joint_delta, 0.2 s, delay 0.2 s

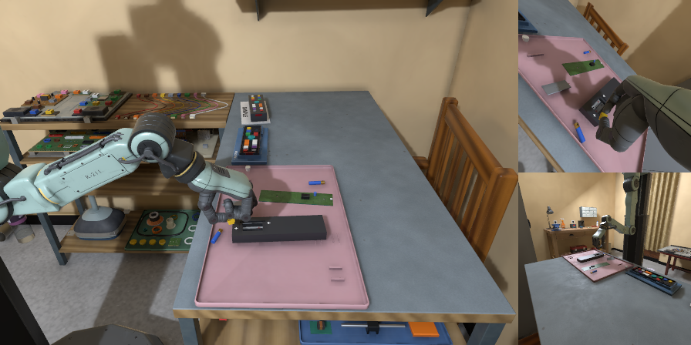R joints 13 -10 124 9 -78 -14, 493 -46 862, 1 -1 -100, 100 4 1, 1, tips 22 41 129, 24 70 131, 8 52 83, -14 50 74. Torso joints 675. Camera 433 -659 1359, 17 84 -52, 98 -22 -3

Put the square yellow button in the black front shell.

R357551448511503497499t500503499i500498499m500500500r500500501
